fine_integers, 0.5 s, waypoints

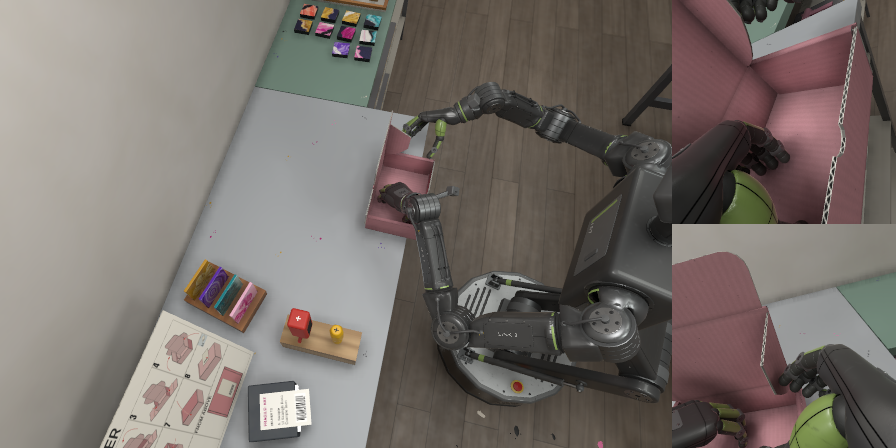R 570 -111 991, 10 76 -65, 99 -13 -1, 65, tips 15 6 125, 21 85 126, 4 87 125, -13 88 122, -28 90 109. L 553 19 867, 1 0 -100, -80 61 -1, 61, tips 14 -8 124, 21 -83 125, 4 -85 125, -13 -85 122, -28 -87 109. Base. Camera 432 629 2025, 20 -38 -90, -89 -45 -1
56963,-11122,99065,-18346,-15982,-8434,6453,1503,626,12469,2090,8495,12551,407,8663,12547,-1265,8755,12160,-2795,8953,10915,55292,1896,86671,-13941,28118,-86,6056,1390,-823,12373,2142,-8295,12498,388,-8464,12462,-1265,-8488,12183,-2763,-8716,10938,0,0,0

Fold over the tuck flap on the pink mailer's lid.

59073,-20014,99088,-15783,-17748,-7432,6520,1514,707,12456,2127,8592,12591,402,8638,12547,-1260,8717,12163,-2783,8962,10936,55205,1994,85448,-14004,28133,116,5908,1547,-1070,12416,2116,-8383,12520,381,-8435,12543,-1260,-8436,12173,-2740,-8717,10965,-3,5,1
